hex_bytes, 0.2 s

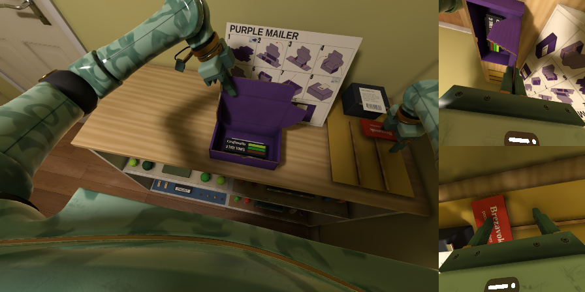R 605 529 319, 32 95 -5, -15 0 -99, 84. L 38 363 380, 49 86 -11, 21 0 98, 3. Base. Camera 571, 0 88 48, 100 0 0

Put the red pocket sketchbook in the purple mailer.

7F381E82B8008008003B3800800800800800800FFF800800800
